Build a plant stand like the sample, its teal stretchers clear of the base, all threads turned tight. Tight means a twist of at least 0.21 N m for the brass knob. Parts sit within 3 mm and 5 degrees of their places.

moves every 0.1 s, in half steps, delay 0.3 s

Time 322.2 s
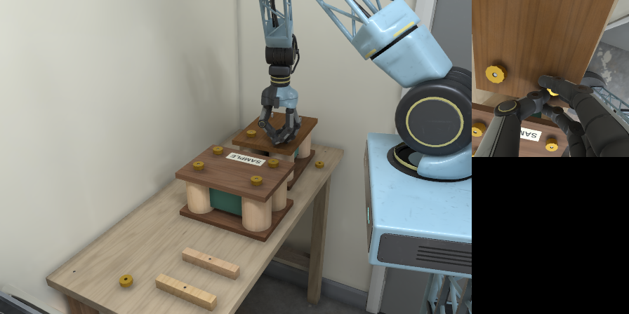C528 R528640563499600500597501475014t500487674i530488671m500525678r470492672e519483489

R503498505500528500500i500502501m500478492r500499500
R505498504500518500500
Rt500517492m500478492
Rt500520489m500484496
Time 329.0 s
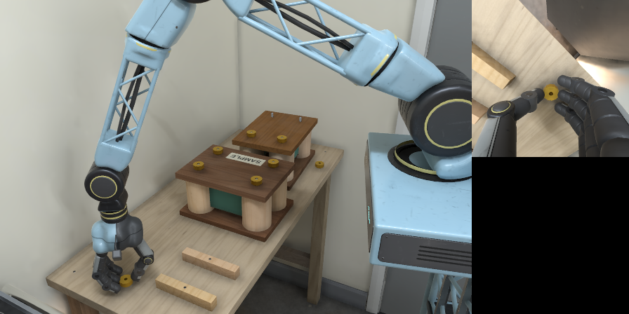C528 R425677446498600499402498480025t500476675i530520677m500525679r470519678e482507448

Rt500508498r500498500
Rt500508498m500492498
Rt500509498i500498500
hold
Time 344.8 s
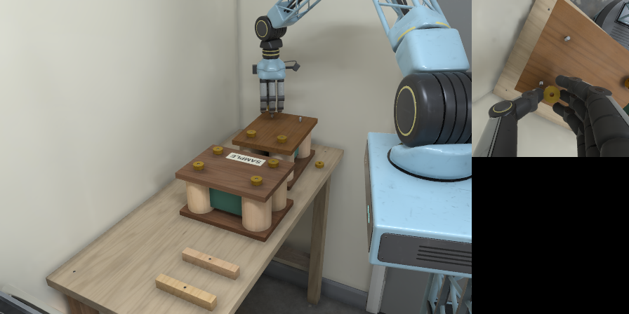C528 R526633611501600498503498400025t500477676i530517677m500525679r470516677e584499537

R507510461t500506498e514488492
R505520476t500505498m500490497e510502501
R501526490t500504499i500501500r500501500e502510508
R499524498m500491498e496512509
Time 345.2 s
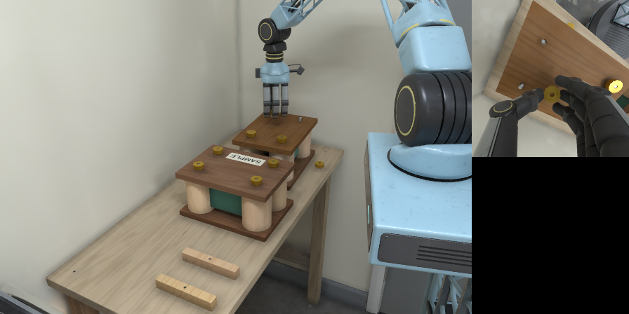C528 R528634602501600498503498400024t500478676i530517677m500526679r470516677e586493533

R498514501t500504499
R502506499
hold
hold
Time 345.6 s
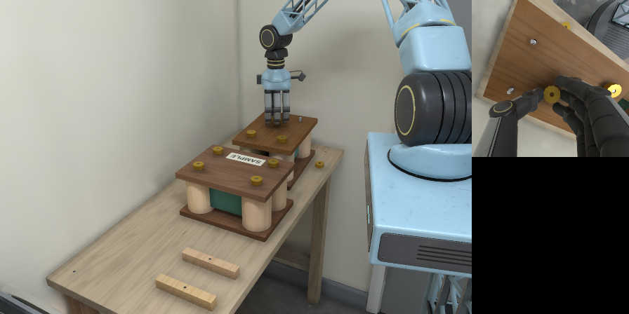C528 R528638600501600498503498400025t500477676i530517677m500525679r470516677e586495535

Ri500501500
R500500500
R500502500r500501500
R500504500
R500506500
R500506500t500505498i500499500m500491497
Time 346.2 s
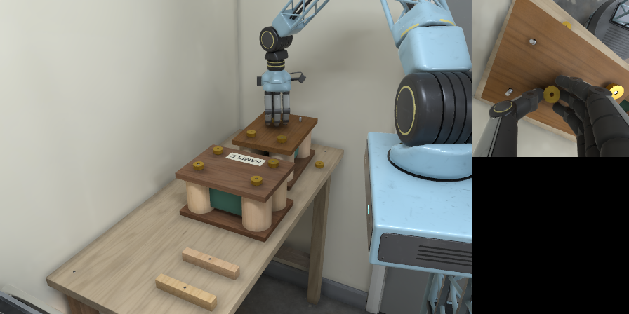C528 R528639600501600498503498400025t500477677i530518677m500525679r470517677e586496535

R500506500m500490497r500499500
R500506500
R499498498t500506498
hold
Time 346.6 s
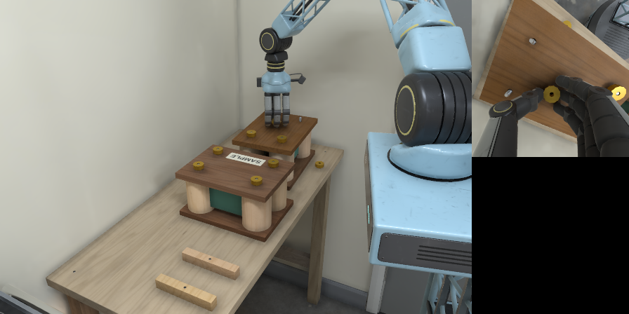C528 R528640600501600498503498400025t500477676i530518677m500525679r470517678e586496535

hold
hold
hold
hold
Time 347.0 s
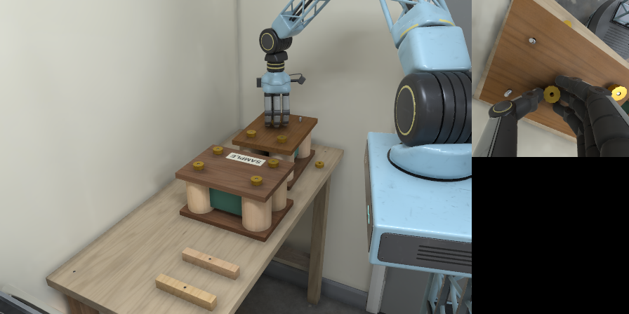C528 R528640600501600498503498400025t500477676i530518677m500525679r470516677e586496535

Rt500504499m500493498
Rt500501500m500498500
Rt500499500m500501500
Ri500501500r500501500
Rt500499500i500502500m500501500r500502500
Rt500499500
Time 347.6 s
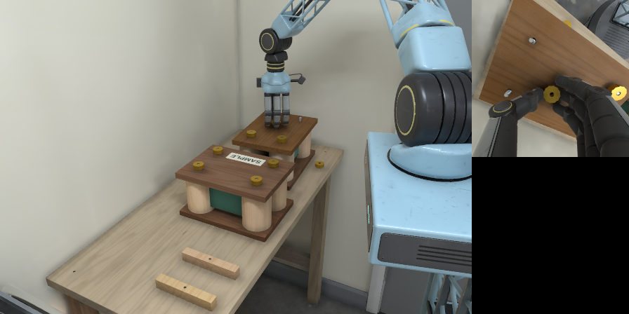C528 R528640600501600498503498400026t500476676i530517677m500526680r470516677e586496535

Rt500496499i500505500m500504499r500505500
Rt500492499i500509500m500506499r500510500
Rt500490500i500512501m500507499r500513501
Rt500490500i500512501m500507499r500513501
